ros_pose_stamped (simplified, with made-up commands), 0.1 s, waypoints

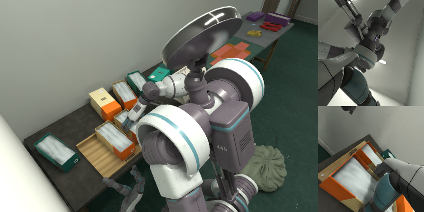R 540 -32 88, 29 0 -96, -2 100 0, 102, tips 26 0 155, 30 124 154, 6 122 155. L 215 306 305, 56 15 82, 60 61 -52, 119, tips 21 14 152, 30 -130 154, 6 -130 154. Base. Camera -184 508 1100, 49 -52 -70, -73 -69 0
right_pose: {position: {x: 0.5397, y: -0.0315, z: 0.0885}, orientation: {x: -0.008, y: 0.989, z: -0.001, w: 0.149}}
right_gripper: {position: 0.1022}
right_thumb: {thumb_x: 0.0262, thumb_y: 0.0000, thumb_z: 0.1545}
right_index: {index_x: 0.0300, index_y: 0.1236, index_z: 0.1540}
right_middle: {middle_x: 0.0055, middle_y: 0.1218, middle_z: 0.1546}
left_pose: {position: {x: 0.2150, y: 0.3060, z: 0.3049}, orientation: {x: -0.196, y: 0.232, z: -0.398, w: 0.866}}
left_gripper: {position: 0.1190}
left_thumb: {thumb_x: 0.0214, thumb_y: 0.0136, thumb_z: 0.1519}
left_index: {index_x: 0.0299, index_y: -0.1297, index_z: 0.1536}
left_middle: {middle_x: 0.0058, middle_y: -0.1302, middle_z: 0.1545}
base: {forward: 0.0000, left: 0.0000, turn_left: 0.000}

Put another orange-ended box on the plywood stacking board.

right_pose: {position: {x: 0.5415, y: -0.0324, z: 0.1076}, orientation: {x: -0.004, y: 0.989, z: -0.003, w: 0.149}}
right_gripper: {position: 0.1169}
right_thumb: {thumb_x: 0.0246, thumb_y: -0.0112, thumb_z: 0.1525}
right_index: {index_x: 0.0300, index_y: 0.1308, index_z: 0.1530}
right_middle: {middle_x: 0.0055, middle_y: 0.1310, middle_z: 0.1542}
left_pose: {position: {x: 0.2158, y: 0.3058, z: 0.3053}, orientation: {x: -0.198, y: 0.232, z: -0.399, w: 0.864}}
left_thumb: {thumb_x: 0.0213, thumb_y: 0.0135, thumb_z: 0.1519}
left_index: {index_x: 0.0299, index_y: -0.1295, index_z: 0.1536}
left_middle: {middle_x: 0.0058, middle_y: -0.1301, middle_z: 0.1545}
base: {forward: 0.0002, left: 0.0001, turn_left: 0.000}
